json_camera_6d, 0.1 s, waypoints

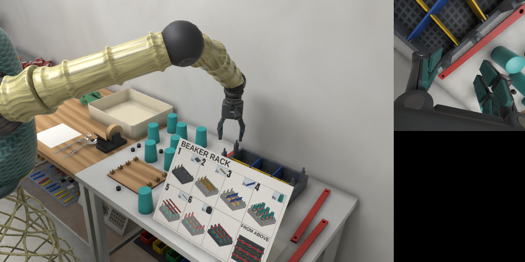R 137 15 1524, -2 87 50, -99 -9 12, 68. Camera 926, 2 -87 -50
{"arm": {"position": [0.137, 0.015, 1.524], "rotation": [-0.150, 0.493, -0.857, -0.989, -0.088, 0.122], "gripper": 0.068}}

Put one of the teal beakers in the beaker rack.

{"arm": {"position": [0.091, -0.020, 1.576], "rotation": [0.042, 0.501, -0.864, -0.999, 0.007, -0.044], "gripper": 0.068}}
